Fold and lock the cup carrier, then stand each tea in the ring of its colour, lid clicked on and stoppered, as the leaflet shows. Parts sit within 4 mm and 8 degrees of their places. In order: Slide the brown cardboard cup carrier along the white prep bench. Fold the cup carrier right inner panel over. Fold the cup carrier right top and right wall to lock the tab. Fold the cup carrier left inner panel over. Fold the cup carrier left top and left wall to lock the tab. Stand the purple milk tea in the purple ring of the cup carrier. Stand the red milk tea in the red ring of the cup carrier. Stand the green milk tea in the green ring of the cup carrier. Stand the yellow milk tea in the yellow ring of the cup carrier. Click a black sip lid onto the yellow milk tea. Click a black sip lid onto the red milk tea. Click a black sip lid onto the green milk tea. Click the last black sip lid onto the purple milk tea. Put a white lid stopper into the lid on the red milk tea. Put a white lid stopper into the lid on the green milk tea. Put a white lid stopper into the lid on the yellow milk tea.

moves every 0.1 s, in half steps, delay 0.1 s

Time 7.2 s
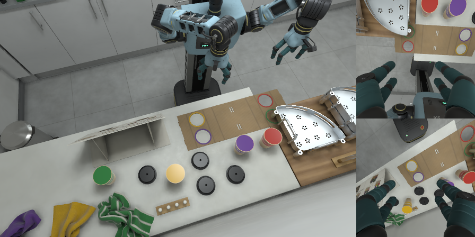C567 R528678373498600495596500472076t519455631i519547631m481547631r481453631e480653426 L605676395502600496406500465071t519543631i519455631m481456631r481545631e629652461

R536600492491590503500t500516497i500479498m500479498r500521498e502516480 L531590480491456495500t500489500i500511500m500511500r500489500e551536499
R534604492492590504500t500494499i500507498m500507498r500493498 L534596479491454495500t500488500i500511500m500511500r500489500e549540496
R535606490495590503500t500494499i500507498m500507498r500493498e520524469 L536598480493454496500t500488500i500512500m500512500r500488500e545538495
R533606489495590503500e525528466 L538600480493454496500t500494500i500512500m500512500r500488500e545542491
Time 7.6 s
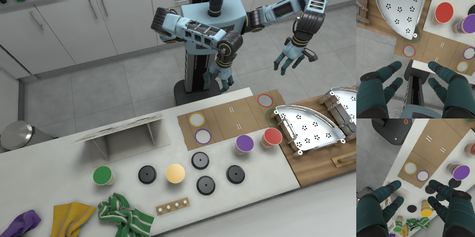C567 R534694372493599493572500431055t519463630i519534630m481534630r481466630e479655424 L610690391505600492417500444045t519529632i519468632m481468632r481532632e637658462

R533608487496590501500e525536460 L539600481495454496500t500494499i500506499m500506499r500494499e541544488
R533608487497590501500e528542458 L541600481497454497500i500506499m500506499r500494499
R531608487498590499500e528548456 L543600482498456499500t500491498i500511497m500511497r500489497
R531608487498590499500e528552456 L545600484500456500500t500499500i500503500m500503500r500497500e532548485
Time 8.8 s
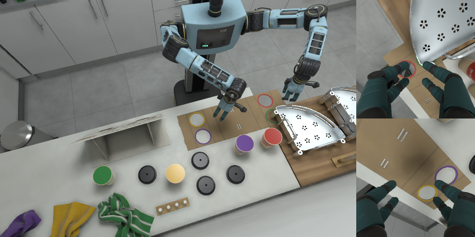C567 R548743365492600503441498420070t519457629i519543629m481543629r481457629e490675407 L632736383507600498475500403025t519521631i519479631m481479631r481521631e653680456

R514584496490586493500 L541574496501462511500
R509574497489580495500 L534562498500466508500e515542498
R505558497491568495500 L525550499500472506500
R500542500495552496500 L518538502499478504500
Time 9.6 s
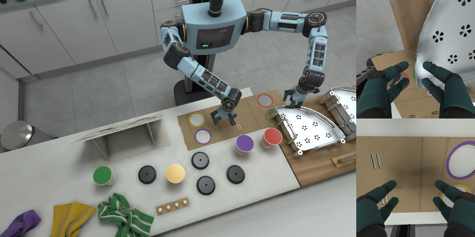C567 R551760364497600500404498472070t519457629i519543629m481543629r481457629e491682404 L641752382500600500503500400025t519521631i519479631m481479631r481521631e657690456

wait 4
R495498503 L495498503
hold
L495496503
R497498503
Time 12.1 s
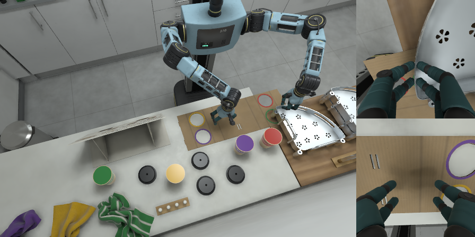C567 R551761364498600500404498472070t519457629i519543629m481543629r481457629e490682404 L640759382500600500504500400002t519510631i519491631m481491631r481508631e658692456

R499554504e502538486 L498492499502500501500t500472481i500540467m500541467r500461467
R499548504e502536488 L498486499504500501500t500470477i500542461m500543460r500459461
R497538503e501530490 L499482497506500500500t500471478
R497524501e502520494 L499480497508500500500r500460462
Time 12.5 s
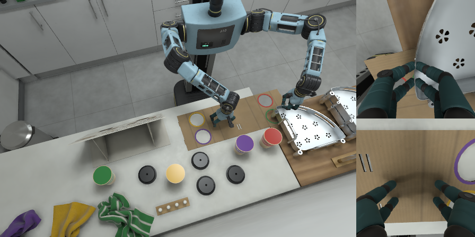C567 R551769364498600500404498472070t519457629i519543629m481543629r481457629e491686402 L640758381499600501504501400000t519506629i519494630m481493630r481505630e657692455

L499482497t500472479
R497510501499500502500
L499494497502500501500
L498496499
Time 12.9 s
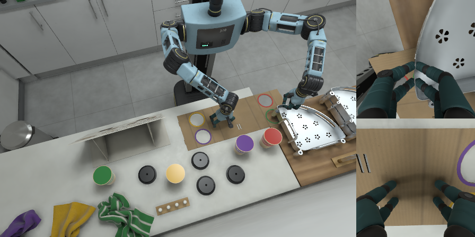C567 R551770364499600499404499472069t519457629i519543629m481543629r481457629e490688402 L641756381499600505503505400000t519506629i519494630m481494630r481505630e656691453

hold
Rr500499501
hold
R496508505t500499501
R495508517499502504500
R494508534499504504500
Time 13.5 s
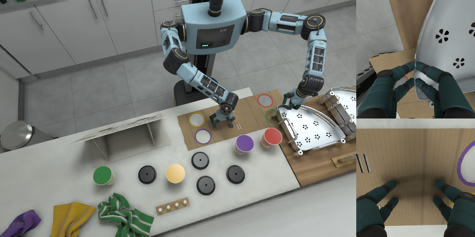C567 R551770364499600499404499472069t519457629i519543629m481543629r481457629e490688402 L640756381498600505503505400000t519506629i519494630m481494630r481506630e656691453

R491508556499506504500
R490508574501506504500
R487508584501506504500
R487508588501506504500
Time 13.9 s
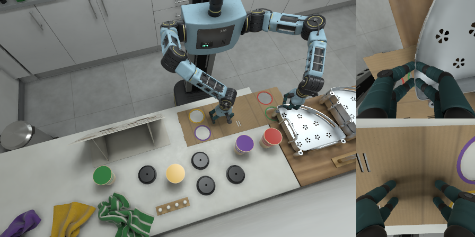C567 R550770371499600499403499475070t519456630i519543629m481543629r481457629e488685402 L641756381498600505503505400000t519506629i519494630m481494630r481506630e656691453

R487508588501506504500e496468513
R485508588501506504500
R486508579501506504500t500501500
R488508567
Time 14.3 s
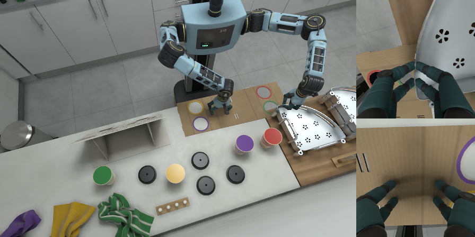C567 R549770384499600499402499479070t519456630i519543629m481543629r481457629e485680404 L641756381498600505503505400000t519506629i519494630m481494630r481506630e656691453

R492508548r500500501
R493508529
R495508515501500504500
hold
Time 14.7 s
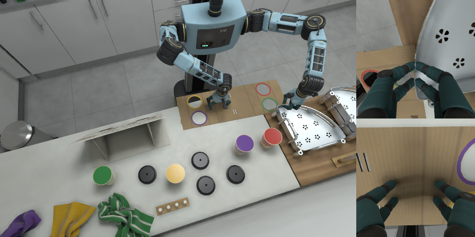C567 R548770390499600499402499481070t519457629i519543629m481543629r481457629e484677406 L641756381498600505503505400000t519506629i519494630m481494630r481506630e656691453

hold
Rt499501500
R496506505
R496488505501498503500 L499502504498500499500
R492466504501498498500t500504495i500496493m500496493r500505493 L499508504496500499500
R475446499502498492500t500514484i500485483m500485483r500515483 L498512506494500498500
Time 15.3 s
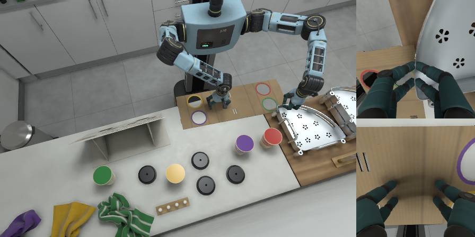C567 R548770391499600500402499481069t518457629i519543629m481543629r481456630e484677406 L641756381498600505503505400000t519506629i519494630m481494630r481505630e656691453

R454436492502500488500t501514484 L496512507492500498500
R432452489502500486500t498511487i500489487m500489487r500511487e409484518 L496510507
R421474486502500486500t499502499i500494498m500494498r500506498e407494517 L494508505494500498500
R415492484504500489500t500512494i500481490m500481490r500520490 L497506503
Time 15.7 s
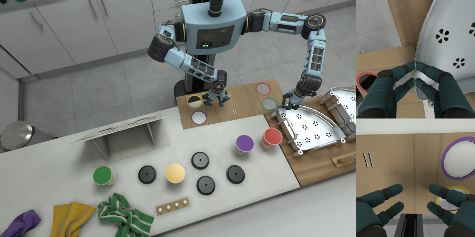C567 R542761390505600500402505481039t519473613i519528613m481528613r481472613e474674408 L640758381499600502503502400000t519506629i519494630m481494630r481506630e657692455

R413500484503500490500t500503498i500495498m500495498r500505498 L499504504496500499500t500478486i500534473m500535472r500467474
R411504483503500490500t500510493i500487491m500487491r500514491 Lt500492496i500513493m500514493r500487493
R411504483504500489500t500495500i500509501m500509501r500491501 Lt500501500i500499500m500499500r500501500
R410506485504500489500t500495501i500509502m500509502e397550527 Lt500503500i500497500m500497500r500503500
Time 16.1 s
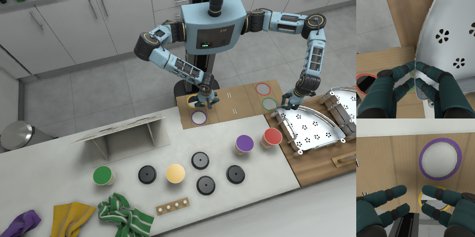C567 R529761387511599502403511481020t519480609i519516608m481516608r481484608e459675411 L641759382500600500503500400000t519507630i519493630m481493630r481506630e658692456

R411506483504500489500e395570528 L497498501t500504500i500495500m500495500r500504500
R411506483503500490500e396582533 Lt500515500i500485500m500485500r500515500
R411506483503500490500e409578537 Lt500515501r500515500
R411506483501500490500e421560545 Lt500510501m500490500r500511500
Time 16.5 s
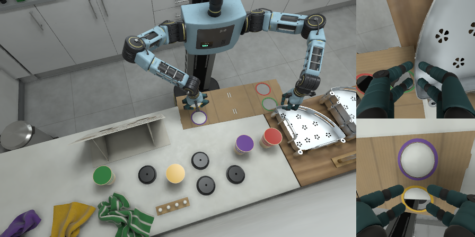C567 R516762384518598504404518481036t519474611i519526611m481526611r481474611e443684416 L640759382500600500503500400016t519516630i519484630m481484631r481515630e658693456

R413506484501500490500e431554548 Li500495501r500505501
R417506485501500490500e439552548
R423506486502500492500
R444504491
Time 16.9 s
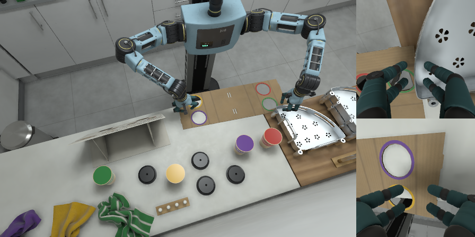C567 R503763381524597504405524481036t519474611i519526611m481526611r481474611e431693423 L640759382500600500503500400030t519523631i519477631m481477631r481523631e658693456

hold
hold
hold
hold
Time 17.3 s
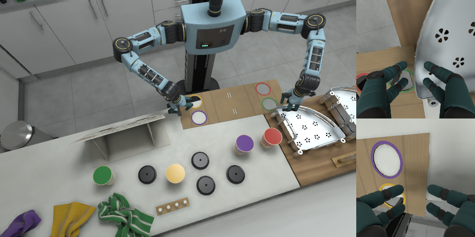C567 R497763380525597505405526481036t519474611i519526611m481526611r481474611e426697427 L640759381500600500503500400030t519523631i519477631m481477631r481523631e658693456

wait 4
R502498501 L501500503
hold
hold
R499500502
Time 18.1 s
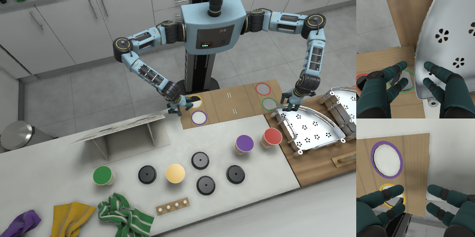C567 R497763380525597505405525481036t519474611i519526611m481526611r481474611e427697427 L640759382500600500503500400030t519523631i519477631m481477631r481523631e658693456

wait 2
Lt500502501i500498500m500497501r500502500
Lt500513504i500488503m500487504r500512503
Lt500528504i500473503m500472504r500528503
Lt500535500i500463500m500463500r500537500
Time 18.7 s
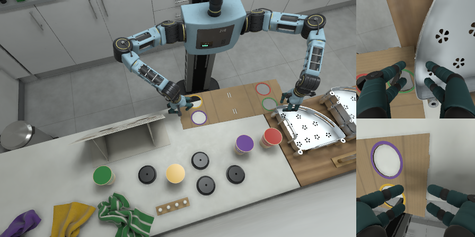C567 R497763380525597505405525481036t519474611i519526611m481526611r481474611e427697427 L640759382500600500503500400043t519530634i519471633m481471633r481529633e658693456

Lt500531496i500467497m500467497r500533497
Lt500518496m500479496
hold
hold
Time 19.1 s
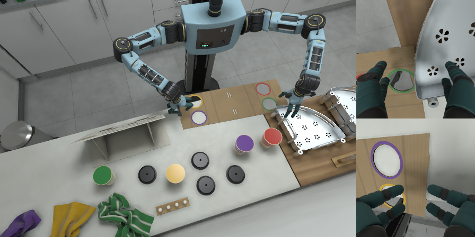C567 R497763380525597505405525481036t519474611i519526611m481526611r481474611e427697427 L640759382500600500503500400112t519565631i519436632m481436632r481564632e658693456

hold
L499480502t500488500i500512500m500511500r500488500
L497460503i500512500m500512500r500488500
L489440507500506500500t500489500i500511500m500511500r500489500
L476436511501518498500t500490499i500510499m500510499r500490499
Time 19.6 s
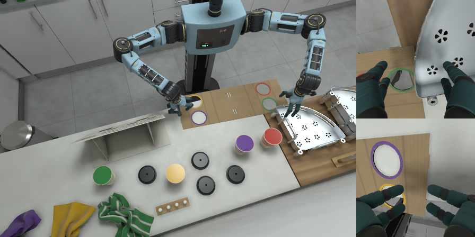C567 R497763380525597505405525481036t519474611i519526611m481526611r481474611e427697427 L640757381500600500503500400098t519557632i519442632m481442632r481558632e658692456

L452448519501538498500t500489498i500511500m500511500r500489500
L430466524501556498500t500494499i500505499m500505499r500495499
L415482530503568499500t500490500i500517500m500517500r500483500e492484493
L406492534503574499500t500498499i500504499m500504499r500497499
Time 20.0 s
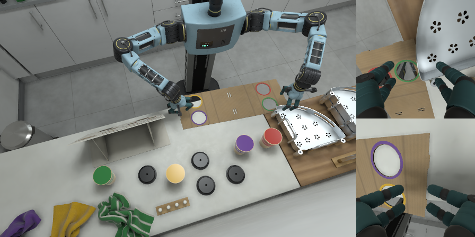C567 R497763380525597505405525481036t519474611i519526611m481526611r481474611e427697427 L635749384501600499488500401075t519545630i519453631m481453631r481547631e658690457

L405500536503576499500t500489498i500516499m500515499r500485499
L405508536502578501500t500502499i500497498m500497498r500503498
L405516536502578501500
L408524534502578501500
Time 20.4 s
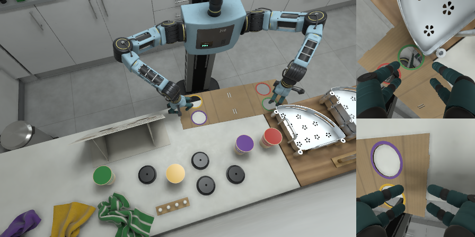C567 R497763380525597505405525481036t519474611i519526611m481526611r481474611e427697427 L621748388502600500451501413057t519537629i519464630m481464630r481536630e656688456

L410532535502578501500
L410540533502580501500t500501500e476498463
L412542534502578501500
L415544532502576501500
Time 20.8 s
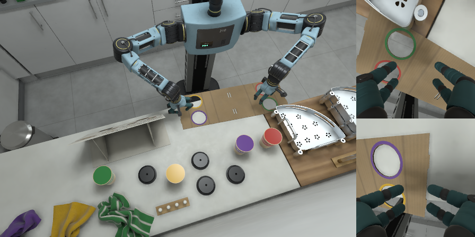C567 R497763380525597505405525481036t519474611i519526611m481526611r481474611e427697427 L606753393503600500420502441069t519543629i519457629m481457629r481543629e654688451

L428538528502564501500
L443530522502550501500
L464518514502532501500
hold
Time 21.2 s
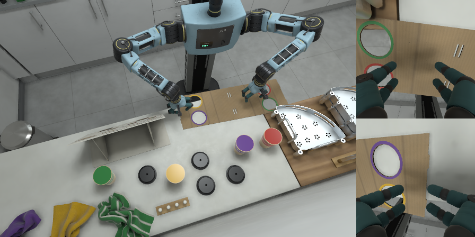C567 R497763380525597505405525481036t519474611i519526611m481526611r481474611e427697427 L595759397503600500404503473069t519543629i519457629m481457629r481543629e650688446

hold
L499500504
hold
hold
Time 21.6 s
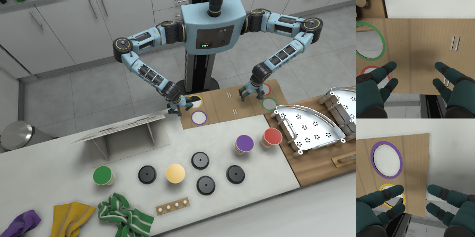C567 R497763380525597505405525481036t519474611i519526611m481526611r481474611e427697427 L592760398503600501402503481069t519543629i519457629m481457629r481543629e649688444

L501516503
R499500502 L501532503
R500512500 L501548504
R500526500501502498500 L499552504
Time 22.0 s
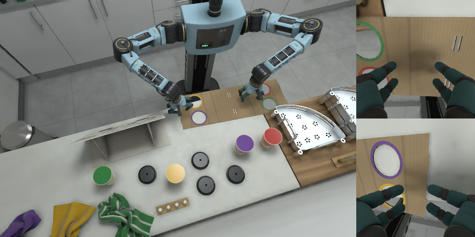C567 R497763380525597505405525481036t519474611i519526611m481526611r481474611e427697427 L592763398503600501402503481069t519543629i519457629m481457629r481543629e649689444

R500538500 L499548504
R499542502 L499538502
R499540502498500499500 L499530502497500501500
R501538503 L501526503
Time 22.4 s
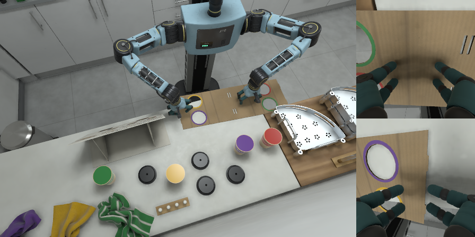C567 R497769380526596506405526482036t519474611i519526611m481526611r481474611e427698426 L592770398503600501402503481069t519543629i519457629m481457629r481543629e649692442

R503530503 L499526502
R506524502 L497526501
R510514501 Lt500502501r500502501
R515508500e504508493 L497524501
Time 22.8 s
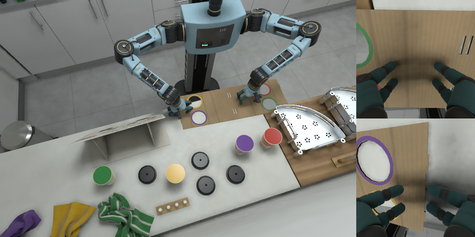C567 R498773380526597505405526481036t519474611i519526611m481526611r481474611e427700425 L592771398501600499402500480068t519541629i519457629m481456629r481541628e650693443

R516502501e504508493 Le488500486
R516500501 Lt500504501m500502501r500504502
R512496502 Lt500505501
R510494501 Lr500505502
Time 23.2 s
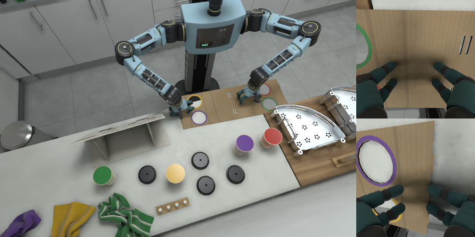C567 R499774380525597504405526482036t519474611i519526611m481526611r481474611e428700424 L591771398500600499402500480068t518540629i519456629m481455629r481540629e649693443

R508492500 Lt500506501m500503501r500506502
R508490500 Lt500507501i500502501m500504501r500507502
R506486500 Lt500508501r500508502
R506482500
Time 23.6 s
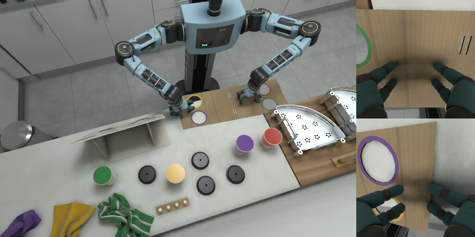C567 R500773381526597505405526482037t519474611i519528612m481528612r481474611e428700424 L591770398500600499402500480067t518540629i519457629m481455629r481540629e649692443

R508478500 Lt500509500m500505500r500509501
R510478501m500498498 L499526502i500501500
R516478503i500498498 Lr500509501
R520478502 Lr500510501
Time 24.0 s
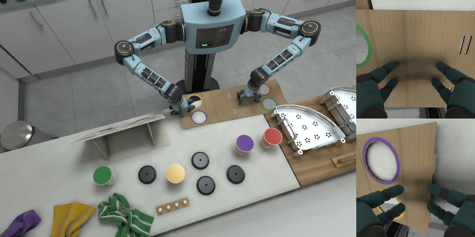C567 R500770381526597504405526482038t519474611i519528612m481528612r481474611e428700424 L591770398500600500402500481074t518547630i519456629m481456629r481540629e649692443

R526476504m500497497 Lr500512501
R532476506i500497497 Lt500501500i500503500
R536476507m500496496 Lm500504501r500514501
R536476507t500493506i500503503m500502503r500493506 Lt501500500r500515501
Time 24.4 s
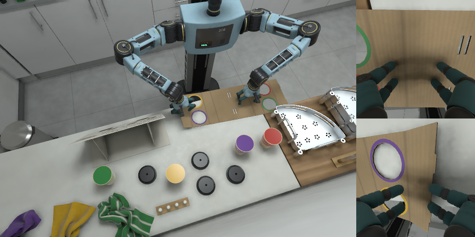C567 R501766381525597504405526482038t519474611i519529613m481529613r481474611e429699424 L591770398500600500402500481074t518546629i519456629m481457629r481539629e649692443

R522472503t500484516i500518519m500518519r500480520 Li500503500r500516501
R506470500t500479519i500521521m500520521r500482519 Lt500499500i500503500r500516501
R489466496m500515516 Lt500497500r500517501
R476464495t500492506i500508505m500508505r500492505 Lt500496500
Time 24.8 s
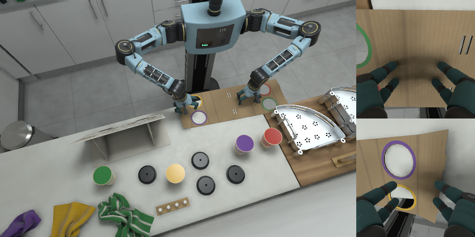C567 R505762381525597505405526481073t519456628i519545630m481545630r481457628e430697422 L592770398500600500402500481073t519547629i519458629m481459629r481541629e649692442

R478476495i500503500m500503500 Lt500496500m500501500r500516500
R488490498i500501499 Lt500496500m500500501r500517500
R496502499i500500499m500500499 Li500500501
R499508497 Lt500497500m500499500
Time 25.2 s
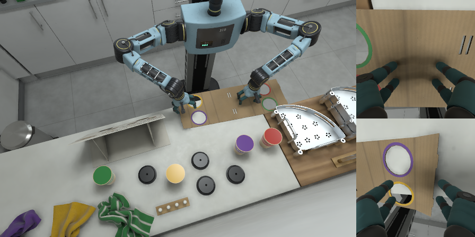C567 R502758381526597504405526482082t518451631i519549631m481550632r481451631e428697425 L592770398500600500402500481069t519544629i519459629m481459629r481541629e649692442

R501510498 Lt500497501m500499501r500518500
R501510498 Li500499500m500498500
R500508500 Lr500519500
Lt499498500i500499500
